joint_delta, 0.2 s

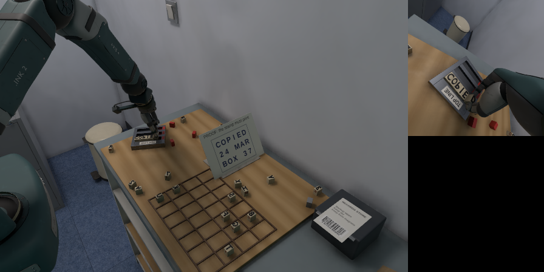R joints -38 53 93 9 -29, 527 360 57, 7 -31 -95, 47 85 -25, 8, tips 15 30 124, 15 63 125, 7 44 71. Torso joints 717. Base. Camera 207 -482 655, 43 69 -58, 82 -57 -6

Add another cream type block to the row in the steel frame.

R499504497498501498t500501499i500499500m500500500 B500500500
